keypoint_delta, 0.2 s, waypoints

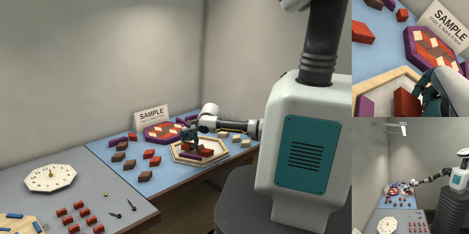R 72 689 1262, 0 100 0, -65 0 76, 20, tips 16 23 107, 17 69 108, 6 45 63, -11 42 56, -22 42 51. Base. Camera 730, 1 39 92, 100 -2 0

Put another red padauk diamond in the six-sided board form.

R500506500490499512509499489t500505498i501493497m500499500r500500500l500500500 B500500500
